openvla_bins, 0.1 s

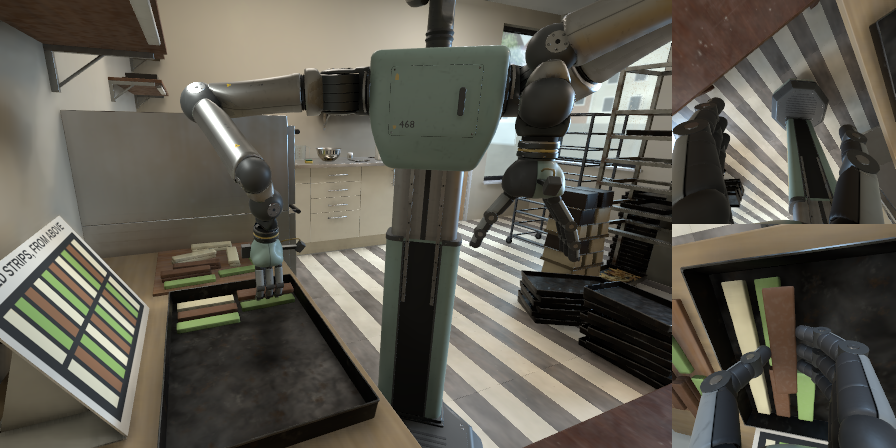R -179 163 904, -9 89 44, 37 44 -82, 28, tips 0 -24 145, 23 22 146, 0 22 146, -23 21 146. L 325 34 620, -1 96 27, -96 -9 25, 126, tips 0 76 145, 23 -74 147, 0 -74 147, -23 -74 147. Base. Camera 472, 2 -96 -27

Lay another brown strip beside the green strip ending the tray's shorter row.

132 134 126 128 128 128 27 128 128 128 128 128 128 128 128 128 128 128 128 128 128 128 128 128 128 255 128 128 128 128 128 128 128 128 128 128 128 128 128 128 128
